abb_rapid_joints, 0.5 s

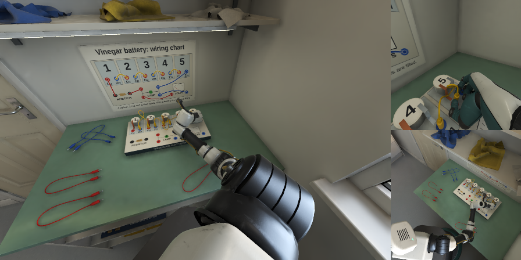R joints 16 30 80 -20 -78 119, 489 -579 907, 52 -24 -82, -34 -94 6, 2, tips 18 34 106, 20 57 108, 6 44 66, -10 40 59, -21 40 54. Torso joints 380. Base. Head -50 45. Camera 52 -67 1483, 44 -54 -72, -77 -64 1
MoveAbsJ [15.8,29.9,80.0,-20.0,-77.6,119.0], vmax, fine, tool0;
g_MoveTo 1.9;
Set_thumb [18.0,33.6,106.3];
Set_index [19.9,57.2,107.6];
Set_middle [6.5,43.9,66.1];
Set_ring [-9.9,40.1,59.3];
Set_little [-21.3,39.7,53.9];
Set_torso [379.8];
Set_base [0.0,0.0,0.0];
Set_head [-50.5,45.0];

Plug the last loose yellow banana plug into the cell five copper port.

MoveAbsJ [16.5,29.3,79.0,-20.7,-77.1,118.9], vmax, fine, tool0;
g_MoveTo 0.0;
Set_thumb [19.0,43.3,101.1];
Set_index [20.6,48.4,103.0];
Set_middle [6.5,45.0,62.5];
Set_ring [-9.8,42.6,55.7];
Set_little [-21.6,41.5,50.7];
Set_base [0.1,-0.1,0.0];
